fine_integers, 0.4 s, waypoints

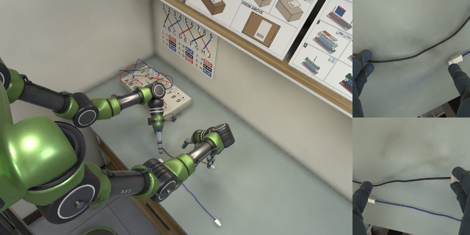R 630 -78 66, -3 13 -99, 23 -96 -14, 122, tips 0 -70 146, 12 69 147, -12 69 147. L 569 110 36, -9 -14 -99, -55 -82 17, 116, tips 0 67 146, 12 -66 147, -12 -66 147. Base. Camera 53 -606 1218, 43 49 -76, 75 -66 0
62993,-7825,6582,-29839,-3532,234,12206,0,-7022,14565,1152,6890,14659,-1151,6896,14656,56942,10992,3597,28504,-8651,-651,11643,0,6742,14558,1151,-6639,14653,-1152,-6582,14673,0,0,0

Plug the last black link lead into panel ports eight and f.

62973,-7898,6490,-29852,-3454,117,12143,0,-7019,14569,1152,6989,14567,-1152,6749,14647,57992,12199,5397,28760,-8724,-631,11645,0,6768,14550,1151,-6589,14679,-1152,-6557,14678,4,-56,-3
